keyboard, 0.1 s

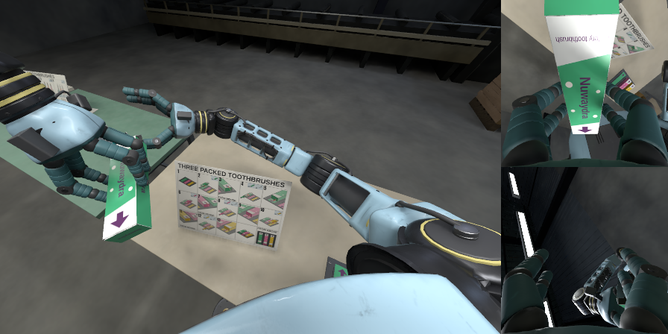R -270 230 330, -90 -28 -33, 11 59 -80, 101, tips 18 -58 131, 19 59 131, -19 60 130, -19 -58 131. L -214 234 164, 30 95 -7, 91 -26 33, 46, tips 19 30 131, 19 -32 131, -19 -31 131, -19 31 131. Base. Head -20 50. Camera 1566, 0 77 64, 100 0 0

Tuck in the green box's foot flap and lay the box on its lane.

R> f5 s1 k3 q1 l1 L> x15
